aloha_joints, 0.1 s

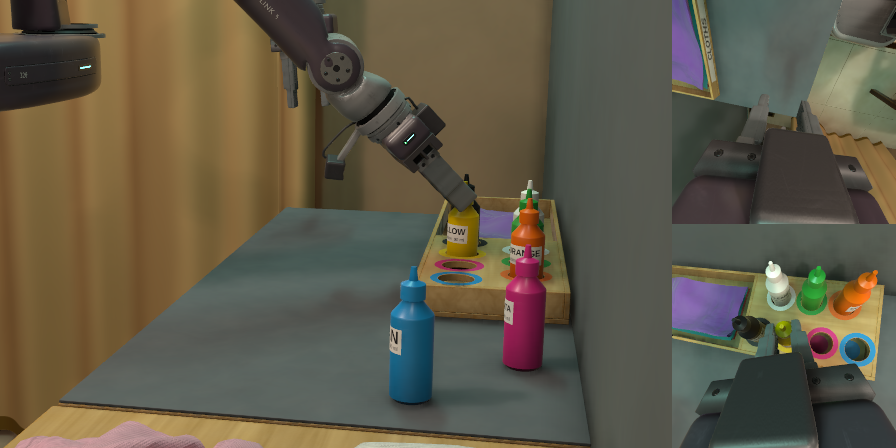R joints -20 45 59 31 8 0 -7, 655 24 112, 66 24 -71, 33 -94 -1, 21. L joints 18 18 25 108 4 25 -111, 410 296 200, 8 0 -100, -100 -1 -8, 40. Torso joints 816. Base. Camera 724 -1203 337, -17 96 -21, 98 18 1
[0.312, 0.314, 0.435, 1.877, 0.062, 0.436, -1.932, 0.43, -0.344, 0.781, 1.035, 0.539, 0.134, 0.008, -0.122, 0.23, 0.816, 0.000, 0.000, 0.000]

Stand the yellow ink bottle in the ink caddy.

[0.312, 0.314, 0.435, 1.877, 0.062, 0.436, -1.932, 0.43, -0.344, 0.784, 1.023, 0.551, 0.132, 0.005, -0.119, 0.45, 0.816, 0.000, 0.000, 0.000]
